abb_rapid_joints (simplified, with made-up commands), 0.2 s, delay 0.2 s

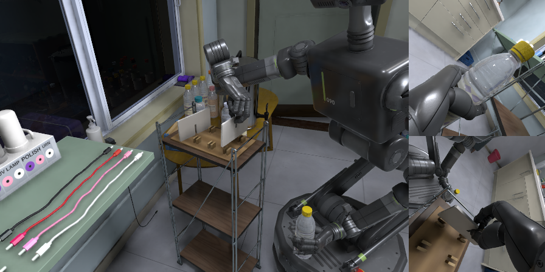R joints 74 44 -33 120 104 -98 -55, 421 -145 839, 27 6 -96, -50 86 -8, 0, tips 17 43 122, 23 59 122, 4 58 120, -10 41 66, -22 39 59. L joints -11 1 -28 60 23 62 64, 292 48 433, 74 -67 -1, -67 -74 -3, 27, tips 16 -21 124, 24 -75 128, 4 -51 115, -12 -51 117, -28 -91 108. Torso joints 112. Base. Camera 820 601 1278, -31 -80 -51, -92 39 -6
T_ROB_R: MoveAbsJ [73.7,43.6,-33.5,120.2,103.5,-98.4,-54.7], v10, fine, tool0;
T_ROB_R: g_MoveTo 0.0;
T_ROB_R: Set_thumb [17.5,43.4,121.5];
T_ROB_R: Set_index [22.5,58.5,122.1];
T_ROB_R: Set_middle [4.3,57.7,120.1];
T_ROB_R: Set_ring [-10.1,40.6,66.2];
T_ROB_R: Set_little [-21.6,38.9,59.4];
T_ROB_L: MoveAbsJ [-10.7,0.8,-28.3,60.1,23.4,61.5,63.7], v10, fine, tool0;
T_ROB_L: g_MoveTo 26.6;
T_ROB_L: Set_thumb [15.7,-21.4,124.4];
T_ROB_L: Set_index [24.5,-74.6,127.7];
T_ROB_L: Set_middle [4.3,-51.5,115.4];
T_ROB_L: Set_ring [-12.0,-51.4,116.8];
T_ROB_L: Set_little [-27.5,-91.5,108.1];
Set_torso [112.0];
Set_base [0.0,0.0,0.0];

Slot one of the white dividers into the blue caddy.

T_ROB_R: MoveAbsJ [74.9,43.3,-33.3,119.8,104.3,-99.1,-53.8], v30, fine, tool0;
T_ROB_R: Set_thumb [18.1,57.8,114.8];
T_ROB_R: Set_index [21.2,51.1,119.3];
T_ROB_R: Set_middle [4.9,52.0,117.2];
T_ROB_R: Set_ring [-10.2,40.8,66.2];
T_ROB_R: Set_little [-21.5,39.0,59.4];
T_ROB_L: MoveAbsJ [-11.1,0.8,-28.2,60.8,23.4,60.9,63.3], v20, fine, tool0;
T_ROB_L: g_MoveTo 12.0;
T_ROB_L: Set_thumb [16.8,-30.3,123.6];
T_ROB_L: Set_index [24.4,-72.5,127.7];
T_ROB_L: Set_middle [4.6,-48.7,113.1];
T_ROB_L: Set_ring [-11.9,-48.4,115.3];
T_ROB_L: Set_little [-27.5,-92.2,108.3];
Set_base [0.1,0.0,0.0];
